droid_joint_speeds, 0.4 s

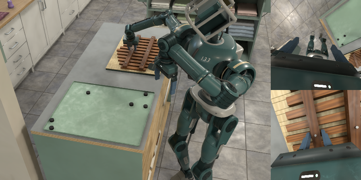R joints 97 113 -124 69 75 -64 98, 75 -777 49, -23 -25 -94, -74 68 0, 37. L joints 115 31 -75 95 -64 115 -108, 398 123 446, 0 0 -100, 0 -100 0, 110. Torso joints 486. Base. Camera 1030 1013 1297, -37 -68 -63, -87 49 -1

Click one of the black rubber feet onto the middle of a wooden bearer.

[-0.17, 0.05, 0.43, 0.32, -0.11, -0.29, 0.02, 0.66, 0.00, 0.00, 0.00, -0.01, 0.00, 0.00, 0.00, 0.00, 0.000, 0.000, 0.000, 0.000]
